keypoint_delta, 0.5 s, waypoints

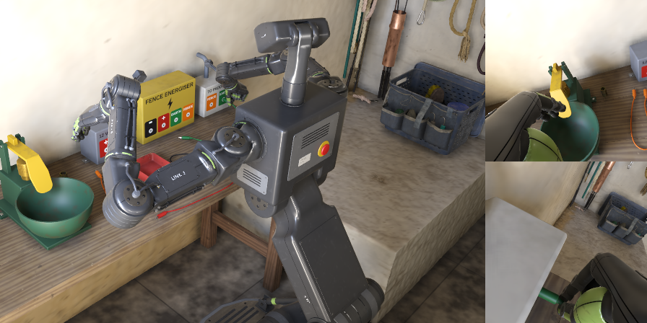R 38 1133 2157, -15 97 18, 67 -4 74, 0, tips 11 42 124, 16 53 126, 6 45 63, -10 42 56, -22 42 51. L -307 857 1380, 8 98 16, 92 -1 -38, 96, tips 15 12 123, 21 -106 124, 4 -106 125, -13 -107 122, -28 -104 102. Base. Camera 1181, 4 55 84, 100 -8 0

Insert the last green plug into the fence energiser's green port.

R487497511492500496498500503t508533483i508464479m500500500r499501499l500500500 L499500501500501500500501500
